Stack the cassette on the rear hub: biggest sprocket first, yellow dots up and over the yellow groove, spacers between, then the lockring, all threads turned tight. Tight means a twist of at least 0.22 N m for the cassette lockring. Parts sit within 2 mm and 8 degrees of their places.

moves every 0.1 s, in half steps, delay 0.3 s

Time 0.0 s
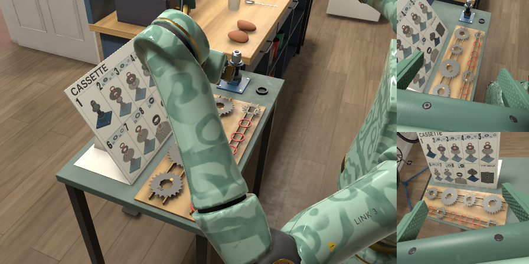C540 R549578488420559489497514599110e634591533 L503582394515557581595514473110e524601307

hold
R497502497499498499500 L500502500501498499500
R489506494500496497500 L499506501503494494500
R475512489500490494500 L494516503508488486500
R460520480500484489500 L489526503514482477500
R445534468500478483500 L486534500518474467500
R432544455501472479500 L482540496522468457500
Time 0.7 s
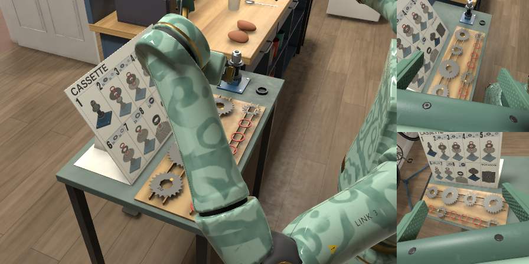C540 R546580486422561486493515599110e630591533 L502583395514554583597510478110e525604306

R426554444504468479500 L480544492525464452500
R429560435507464479500 L479544485525460449500
R435566427511464477500 L480542477527460448500e561574481
R442568422514464477500 L482538470527460448500e566572487
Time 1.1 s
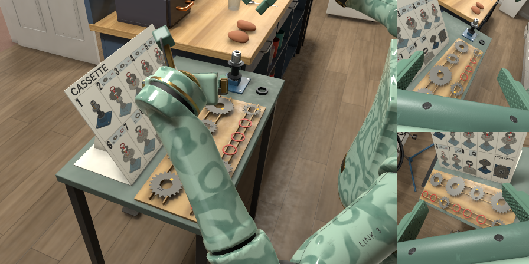C540 R531589477437572472476516596110e612593529 L498592394507536593598481500110e533617302

R447570420515464479500 L481538462527460448500
R456572420517462480500 L484536456527460448500
R463572421520462480500 L486534452529462448500
R469572424524464482487 L487530448530462450479
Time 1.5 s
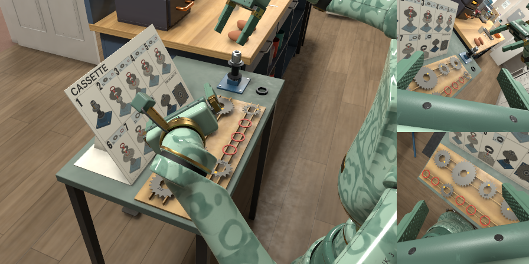C540 R518604461460585465452513587110e592592518 L493601388488518598579443520110e548632298

R474570427527464484500 L488528443528462452500
R481568431527464484484 L493524439530464453469e574542508
R484562439528466486500 L496520439530466456500e569540512
R487558448530466490487 L498518439530466459478e565532514
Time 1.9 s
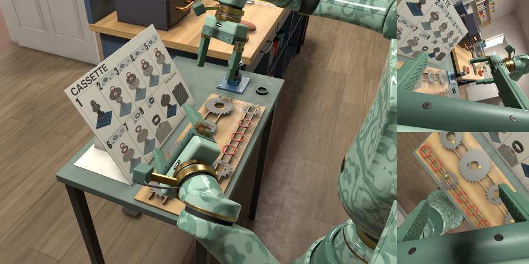C540 R511620444483595472431509572097e576589501 L490608376464506593544413522089e565643297

R490548459528470491500 L500514446527472465500e557524514
R491534469524476493488 L501510456523478472479e544518515
R496522479517484497500 L503506469515484482500
R497512489510490499500 L501502482508490489500
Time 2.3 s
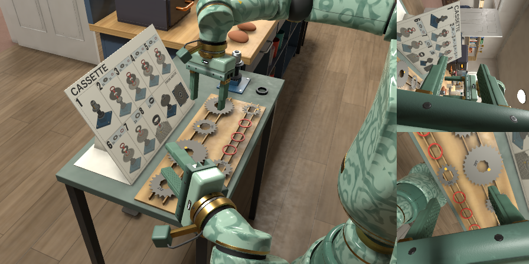C540 R508633432497600491416503554072e565586483 L489612363444501583511401508045e579650299

R499504496506496500500 L501500493506494494500
R500502497 L501500499
hold
hold
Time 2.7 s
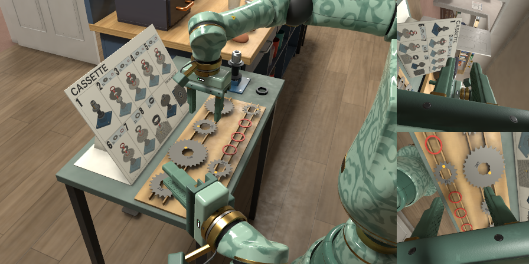C540 R507636429500600500412500547060e563584475 L490613358437500577500400500024e584652301

hold
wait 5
B504499500
B509498499
B515498499
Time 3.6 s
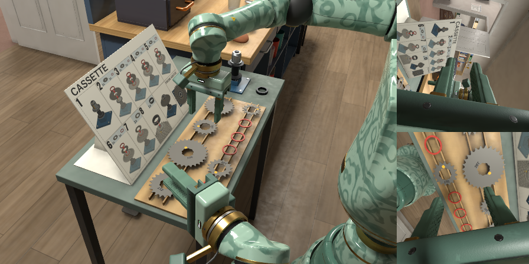C540 R507637429500600500412500547060e563584475 L490613358437500577500400500024e584652301

L499498501 B520497499
B523496499
B524495499
B524495498
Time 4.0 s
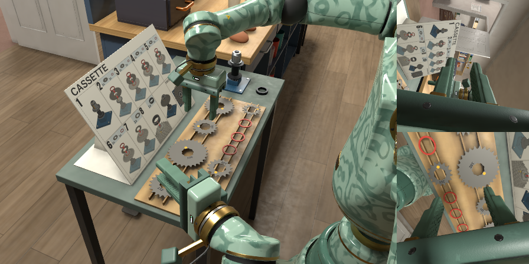C540 R502636432500600500412500547060e558584478 L484613361437500577500400500024e578652305

L501500501 B522496498
B519497499
R501498499 B515498499
B509499499
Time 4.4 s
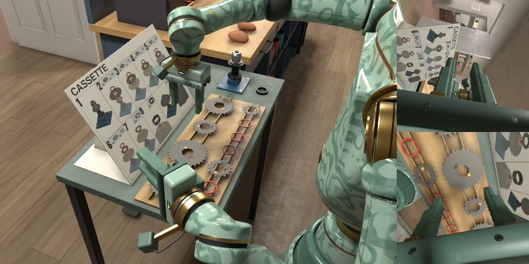C540 R493637439500600500412500547060e550584484 L475613368437500578500400500024e569652311

hold
hold
hold
hold
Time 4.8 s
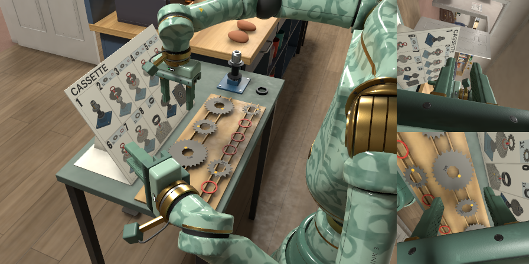C540 R489637441500600500412500548060e546584487 L472613370437500578500400500024e566652313

hold
hold
hold
R500524500
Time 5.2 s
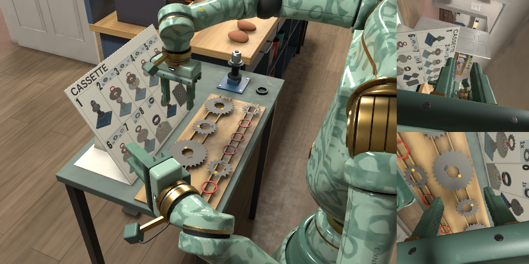C540 R489637441500600500412500548060e546584487 L472613370437500578500400500024e566652313

R499550501
R497574503
R497590503
R499598501
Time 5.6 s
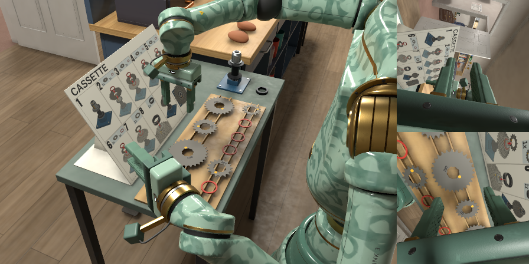C540 R489644441500600500412500548060e546588487 L472613370437500578500400500024e566652313

R497592500
R497572500
R500548500
R501524501
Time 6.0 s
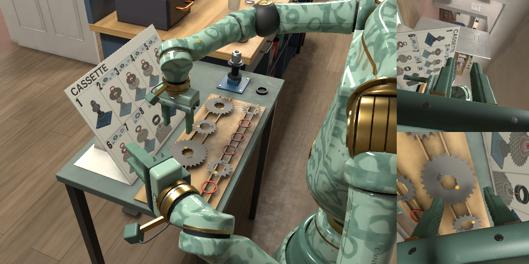C540 R488662442500600500412500548060e547599484 L472613370437500578500400500024e566652313

R501506501500498500500
hold
hold
hold
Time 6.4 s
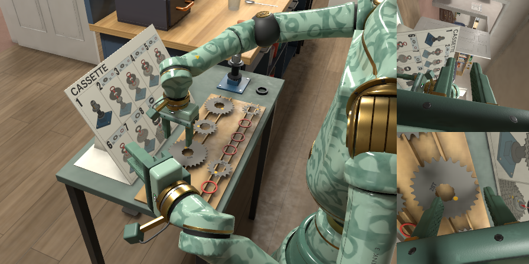C540 R488669442500600500412500547060e547603483 L472613370437500578500400500024e566652313

hold
R500498500
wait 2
R500516500
R499532501
R500534500
R500526500
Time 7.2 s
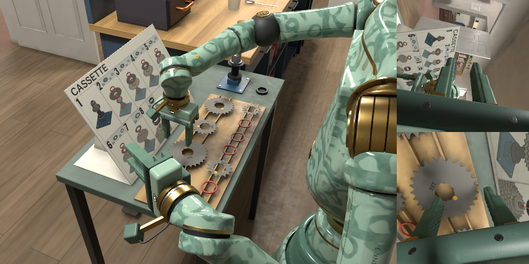C540 R488669442500600500412500547060e547604482 L472613370437500578500400500024e566652313

R500520500
R500516500501502501500
R500508500
hold
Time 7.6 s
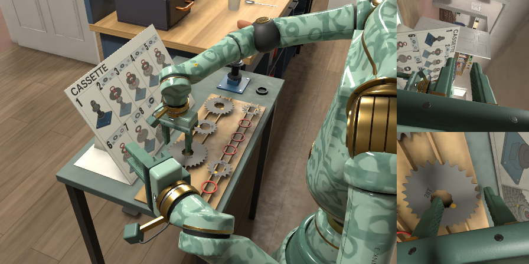C540 R488676442500600500412500547060e548607480 L472613370437500578500400500024e566652313

hold
R501500501500500500480
hold
hold
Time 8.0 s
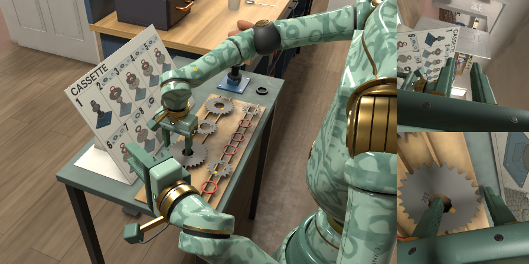C540 R487678442500600501412499548060e548608480 L472613370437500578500400500024e566652313

hold
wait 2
R503472503500502500500 L510506524500504500500
R507448510500506500500e502480530 L523514551500508500500
R521446538500524500500 L536520578500510500500
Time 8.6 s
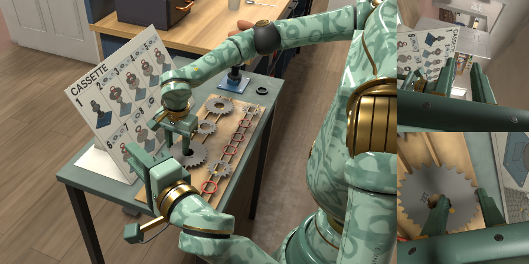C540 R487678442500600501412499548043e548608480 L472613370437500578500400500024e566652313

R537458565499542499500 L546524599500514500500
R547462580499552499500 L549526610500516500500
R551466585499554499500 L550530612500516500500
R551468585500556500500 L550530612500516500500
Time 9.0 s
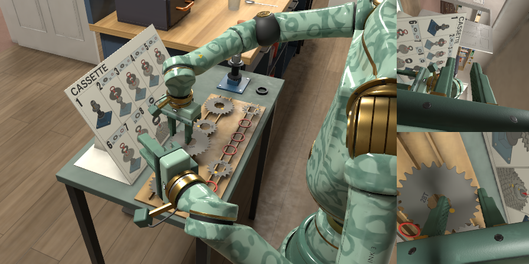C540 R493667452499600500425499566043e550604493 L480618389445500583500400500024e567655318

R551470585501556499500 L550530612500518500500
R548470585500556497500 L551530613500518500500
R548468585500556497500 L550530612499518501500
R550468586500556497500e561496563 L550532612497518500500
